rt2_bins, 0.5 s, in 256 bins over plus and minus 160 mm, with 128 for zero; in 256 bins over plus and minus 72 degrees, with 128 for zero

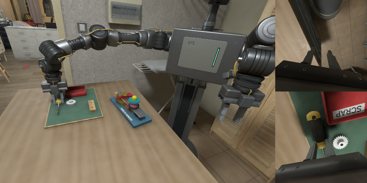R 553 -649 27, 0 0 -100, -74 68 0, 26. L 472 144 172, 0 0 -100, -26 96 0, 42. Base. Camera 970 -20 462, -82 -33 -47, -41 91 8

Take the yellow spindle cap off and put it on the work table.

0 120 177 174 141 108 180 255 128 128 128 128 128 128 158 128 128 128
